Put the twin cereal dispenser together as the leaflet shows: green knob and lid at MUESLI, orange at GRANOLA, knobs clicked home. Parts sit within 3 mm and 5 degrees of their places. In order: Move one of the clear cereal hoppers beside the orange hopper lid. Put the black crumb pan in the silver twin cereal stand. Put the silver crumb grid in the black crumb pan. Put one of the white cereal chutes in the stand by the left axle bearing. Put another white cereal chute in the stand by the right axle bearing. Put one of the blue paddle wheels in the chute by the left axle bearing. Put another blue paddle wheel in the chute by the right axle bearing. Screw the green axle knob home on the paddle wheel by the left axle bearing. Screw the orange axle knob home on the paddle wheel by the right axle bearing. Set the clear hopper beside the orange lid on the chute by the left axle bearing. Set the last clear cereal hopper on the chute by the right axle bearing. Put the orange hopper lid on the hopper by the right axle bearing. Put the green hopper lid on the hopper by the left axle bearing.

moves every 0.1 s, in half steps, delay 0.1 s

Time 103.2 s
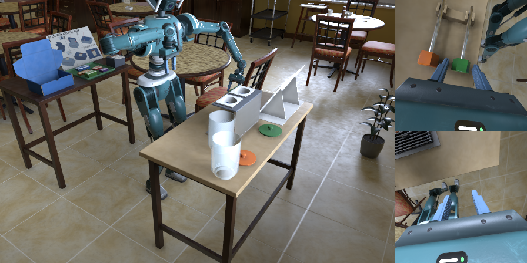C531 R465656671501600501442501419049e394615651 L567748810466579449416499554055e547645861

hold
hold
L500500500500500500460
L500500500500500500460
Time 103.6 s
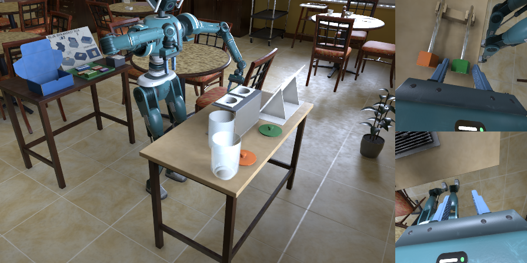C531 R465656671501600501442501419049e394615651 L567748809466579449416499554055e547645861

L500500500500500500460
L500500500500500500460
L500500500500500500490
L500500500500500500490
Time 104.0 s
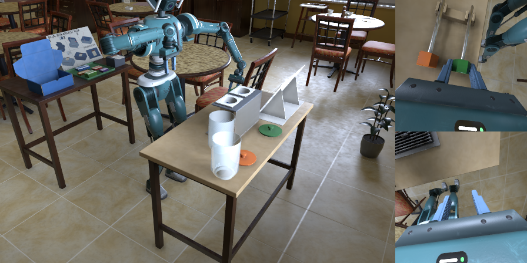C531 R465656671501600501442501419049e394615651 L567748809466579449416499554038e547645861

L500488500500500500490
L500468500500502500500
L495452497500512500500
L485450491498532501500
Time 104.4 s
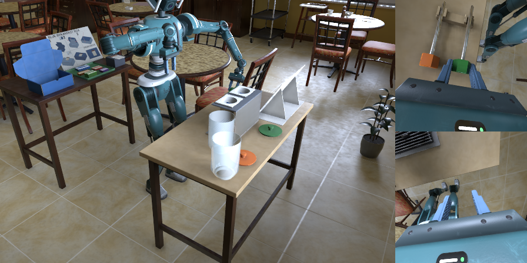C531 R465656671501600501442501419049e394615651 L567743809465579450418499557038e546642863

L472452481498552501500
L459452474500570500500
L451456470500582500500
L451462470500586500500
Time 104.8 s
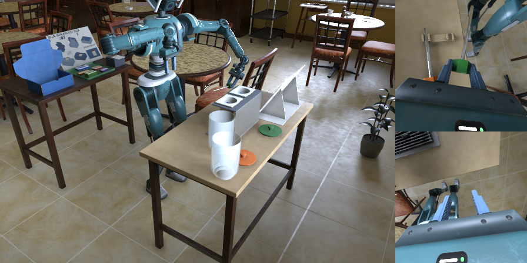C531 R465656671501600501442501419049e394615651 L557732804444579476460500592038e549640860

L454468470500586500500e533496451
Re497494502 L456472471500584500500
L458476472500586500500
L459480474500586500500
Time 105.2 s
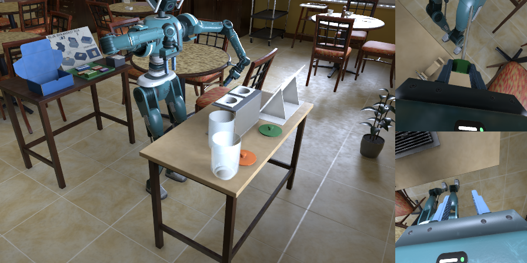C531 R465656671501600501442501419049e394614651 L549727799440579509514500599038e556640849

L463484476501584502500
L466486473501584502500
L469490471500584500500
L470492468500586500500e520498413
